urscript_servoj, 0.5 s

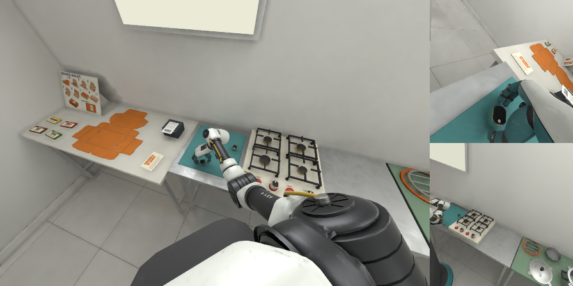R joints 30 6 63 40 -81 -73, 530 -181 35, 0 0 -100, 37 93 0, 52, tips 15 13 124, 23 80 125, 6 80 126, -10 40 66, -21 39 59. Torso joints 460. Base. Head -26 49. Camera 62 -38 760, 59 -29 -75, -44 -90 0
servoj([0.5230, 0.0987, 1.0949, 0.6934, -1.4076, -1.2722])
rq_move(117)
set_thumb([0.015, 0.013, 0.124])
set_index([0.023, 0.080, 0.125])
set_middle([0.006, 0.080, 0.126])
set_ring([-0.010, 0.040, 0.066])
set_little([-0.021, 0.039, 0.059])
set_torso([0.460])
set_base([0.000, 0.000, 0.0000])
set_head([-0.4506, 0.8511])

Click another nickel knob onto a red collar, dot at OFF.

servoj([0.5278, 0.0975, 1.0665, 0.6948, -1.3879, -1.2876])
rq_move(121)
set_thumb([0.015, 0.016, 0.124])
set_index([0.023, 0.078, 0.125])
set_middle([0.006, 0.078, 0.126])
set_base([0.000, 0.000, 0.0005])
